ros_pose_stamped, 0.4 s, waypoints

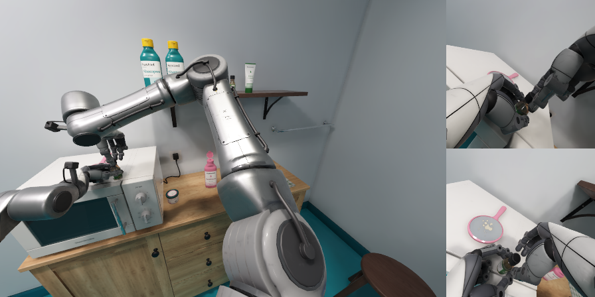R 682 -368 1151, 0 0 -100, 61 -79 0, 33, tips 14 25 134, 26 76 135, 7 73 135, -11 44 70. L 684 -361 1107, -8 -94 -33, -100 9 0, 23, tips 15 -32 133, 27 -69 135, 7 -72 135, -11 -47 60. Camera 96 -86 1424, 39 -83 -41, -91 -43 0
right_pose: {position: {x: 0.6815, y: -0.3682, z: 1.1514}, orientation: {x: -0.946, y: -0.325, z: -0.002, w: 0.000}}
right_gripper: {position: 0.0332}
right_thumb: {thumb_x: 0.0144, thumb_y: 0.0248, thumb_z: 0.1339}
right_index: {index_x: 0.0257, index_y: 0.0756, index_z: 0.1354}
right_middle: {middle_x: 0.0068, middle_y: 0.0729, middle_z: 0.1348}
right_ring: {ring_x: -0.0109, ring_y: 0.0435, ring_z: 0.0702}
left_pose: {position: {x: 0.6844, y: -0.3610, z: 1.1066}, orientation: {x: 0.553, y: -0.602, z: 0.389, w: 0.426}}
left_gripper: {position: 0.0228}
left_thumb: {thumb_x: 0.0155, thumb_y: -0.0315, thumb_z: 0.1334}
left_index: {index_x: 0.0265, index_y: -0.0695, index_z: 0.1348}
left_middle: {middle_x: 0.0071, middle_y: -0.0715, middle_z: 0.1345}
left_ring: {ring_x: -0.0112, ring_y: -0.0470, ring_z: 0.0602}

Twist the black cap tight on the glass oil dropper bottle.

right_pose: {position: {x: 0.6855, y: -0.3636, z: 1.1510}, orientation: {x: -0.946, y: -0.325, z: -0.002, w: 0.000}}
right_gripper: {position: 0.0272}
right_thumb: {thumb_x: 0.0155, thumb_y: 0.0300, thumb_z: 0.1340}
right_index: {index_x: 0.0258, index_y: 0.0711, index_z: 0.1356}
right_middle: {middle_x: 0.0070, middle_y: 0.0701, middle_z: 0.1353}
right_ring: {ring_x: -0.0109, ring_y: 0.0435, ring_z: 0.0714}
left_pose: {position: {x: 0.6840, y: -0.3609, z: 1.1066}, orientation: {x: 0.553, y: -0.601, z: 0.389, w: 0.426}}
left_gripper: {position: 0.0090}
left_thumb: {thumb_x: 0.0124, thumb_y: -0.0578, thumb_z: 0.1236}
left_index: {index_x: 0.0235, index_y: -0.0558, index_z: 0.1303}
left_middle: {middle_x: 0.0063, middle_y: -0.0582, middle_z: 0.1294}
left_ring: {ring_x: -0.0112, ring_y: -0.0470, ring_z: 0.0601}
